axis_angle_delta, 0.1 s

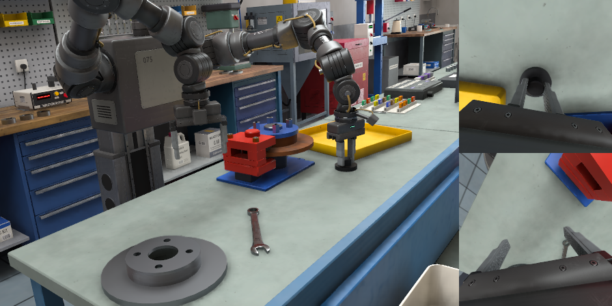R 419 -161 140, 0 -1 -100, 59 80 0, 110. L 608 254 26, 0 0 -100, -29 -96 0, 31. Base. Camera 1211 -940 459, -64 72 -29, 76 65 -7

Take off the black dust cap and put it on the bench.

right position: 0.1 0.0 0.0
left position: 0.0 0.0 -0.2; rotation: 0.10 0.85 0.52 0.2; gripper: 4.7
base: 0.0 0.0 0.0
